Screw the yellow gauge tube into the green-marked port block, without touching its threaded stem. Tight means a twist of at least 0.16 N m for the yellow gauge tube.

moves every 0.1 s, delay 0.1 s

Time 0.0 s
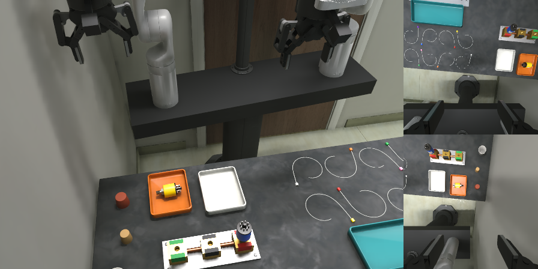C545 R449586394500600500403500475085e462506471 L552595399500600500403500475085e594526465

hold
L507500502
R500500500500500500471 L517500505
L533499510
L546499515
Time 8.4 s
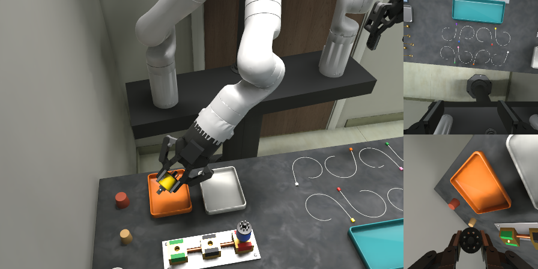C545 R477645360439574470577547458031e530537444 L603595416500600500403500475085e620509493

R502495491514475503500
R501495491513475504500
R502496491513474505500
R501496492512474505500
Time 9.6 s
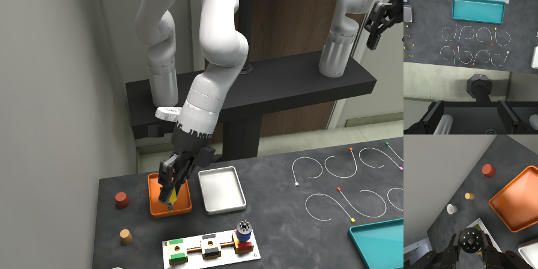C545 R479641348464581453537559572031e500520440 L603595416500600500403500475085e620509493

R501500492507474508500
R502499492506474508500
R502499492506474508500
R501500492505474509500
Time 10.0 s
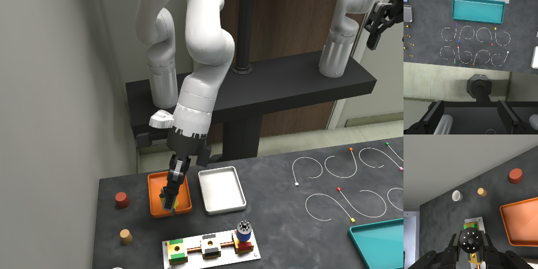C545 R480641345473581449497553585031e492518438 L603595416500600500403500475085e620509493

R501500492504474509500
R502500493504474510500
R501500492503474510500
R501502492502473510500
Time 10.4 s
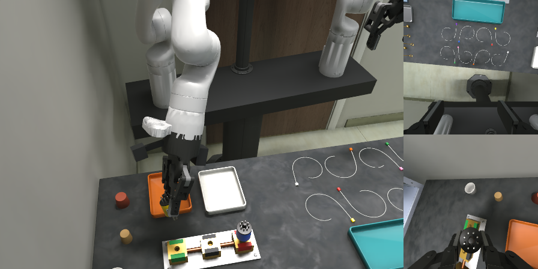C545 R481641341482581445456544579031e484517436 L603595416500600500403500475085e620509493

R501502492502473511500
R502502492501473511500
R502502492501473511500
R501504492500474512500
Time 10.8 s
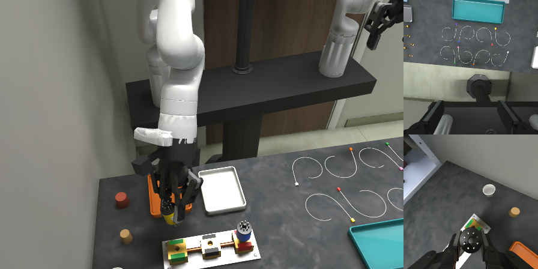C545 R481642337492580441422531554031e478517434 L603595416500600500403500475085e620509493

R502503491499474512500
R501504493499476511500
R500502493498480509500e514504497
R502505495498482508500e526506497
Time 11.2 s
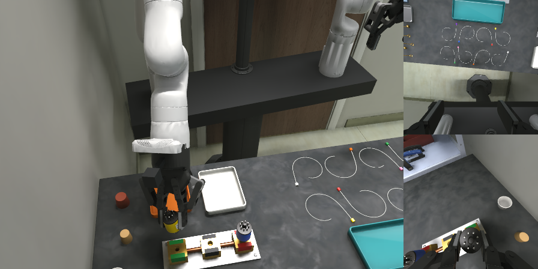C545 R482643334501579439403516519031e476518431 L603595416500600500403500475085e620509493

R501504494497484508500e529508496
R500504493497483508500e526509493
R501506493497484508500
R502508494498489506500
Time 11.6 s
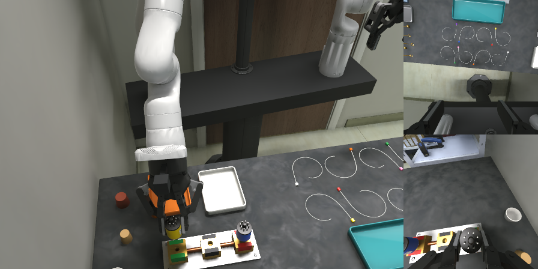C545 R482646332508577437400505494031e486521429 L603595416500600500403500475085e620509493

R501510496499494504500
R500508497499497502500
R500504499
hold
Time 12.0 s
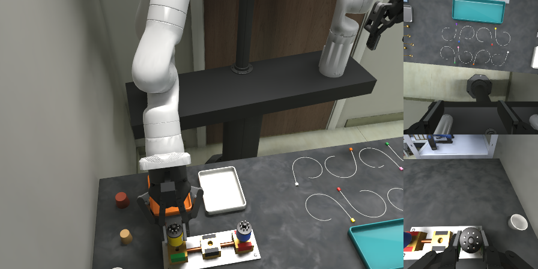C545 R483649330509577437401500485031e492525425 L603595416500600500403500475085e620509493

hold
R500500500
R500503501502500500500
R500506502505500500500
R499504501505500501500e472494497
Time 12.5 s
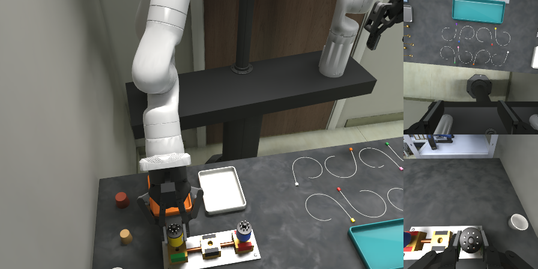C545 R483650330509577437401500485031e492525425 L603595416500600500403500475085e620509493

R500501500504499501500e477495498
R500500499503499500500
R499503500503500500500
R499503499503500500500e500502497
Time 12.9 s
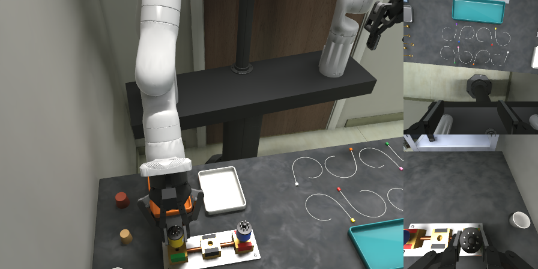C545 R483651330509581442401500485031e484523424 L603595416500600500403500475085e620509493

R501503500503500500500
R500502499503500501500
R500502500503500501500
R499504501
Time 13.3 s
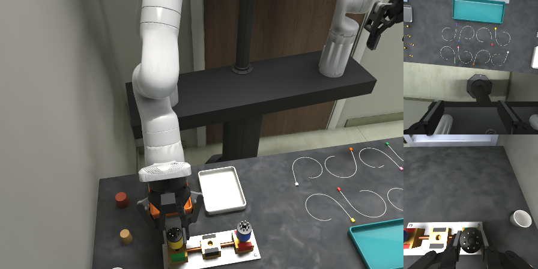C545 R483652330509584446401500485031e486525422 L603595416500600500403500475085e620509493

R499506500
R499505500
R500504500e502502497
R500503500e503502498
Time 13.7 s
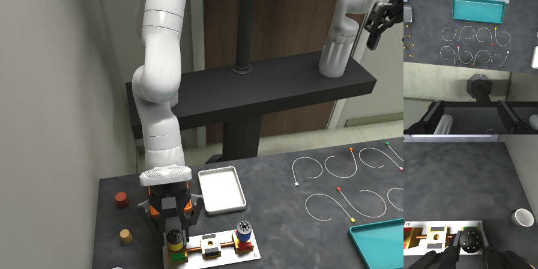C545 R482654330508585447401500485031e487526421 L603595416500600500403500475085e620509493

R501503500e500501498
R500502500e498501498
Re499501499
hold
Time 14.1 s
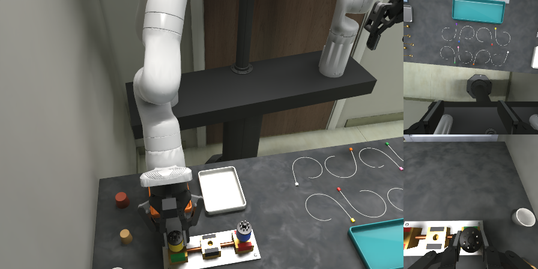C545 R483655330508585447401500485031e488526421 L603595416500600500403500475085e620509493

hold
R500502500501505500500
R500502500501510500500e529508503
R500502500501513500500e541512505
R500502500501514500500e547516506
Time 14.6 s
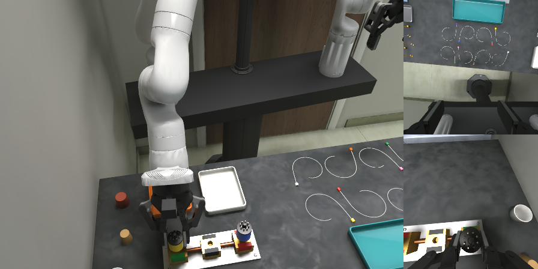C545 R483655330503585447400500495031e494528422 L603595416500600500403500475085e620509493

R500502500500515500500e549521507
R500502500500515500500e550525508
R500502500500515500500e550530508
R500502500500515500500e548534508
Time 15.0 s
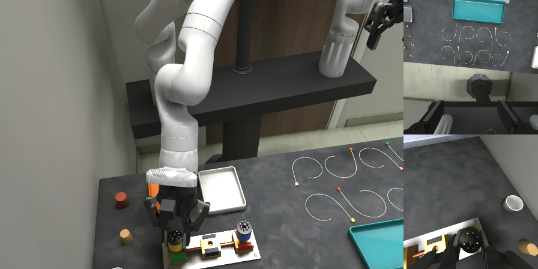C545 R483655330492586449401500517031e515536426 L603595416500600500403500475085e620509493

R500502500499515501500e546537508
R500502500499514501500e542540507
R500502500499514500500e536540505
R500501500500512500500
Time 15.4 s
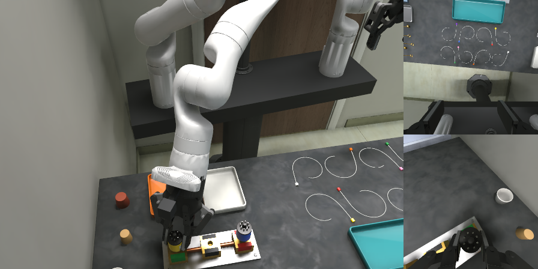C545 R483655330480585452407500538031e535551429 L603595416500600500403500475085e620509493

R500501500500507501500
hold
hold
hold
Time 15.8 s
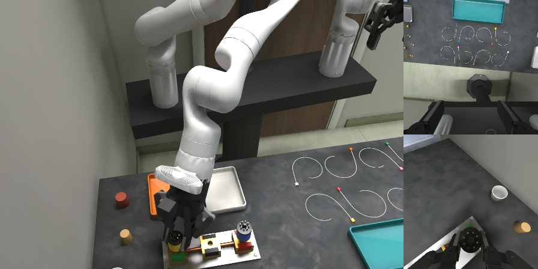C545 R483655330476585454411500546031e541560430 L603595416500600500403500475085e620509493

R500500500500500500500
R500498500
hold
hold
R500498500500500500521
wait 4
